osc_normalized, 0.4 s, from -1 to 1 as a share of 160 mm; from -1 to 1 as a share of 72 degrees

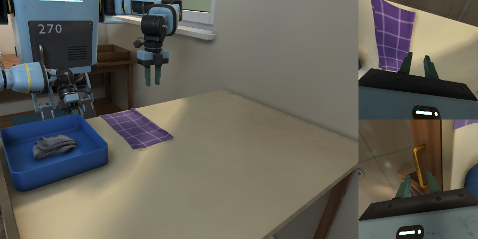R 370 -60 752, 55 1 -83, 83 1 55, 40. L 534 200 947, 0 0 -100, -1 100 0, 31. Base. Camera 1366 -308 1246, -71 56 -42, 60 80 5

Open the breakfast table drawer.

[0.160, 0.002, -0.215, 0.000, 0.000, 0.000, 0.27, 0.000, 0.000, 0.000, 0.000, 0.000, 0.000, 0.45, 0.000, 0.000, 0.000]
